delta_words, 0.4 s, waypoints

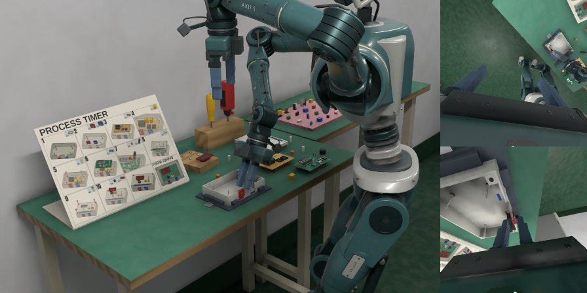R 37 765 1539, -34 87 -37, 71 -2 -70, 19. L -7 379 1267, 0 100 0, 26 0 97, 110. Base. Camera 818, -2 38 92, 100 4 0

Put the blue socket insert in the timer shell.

R right 4 up 37 away 36 cw 14 L right 0 B500500500
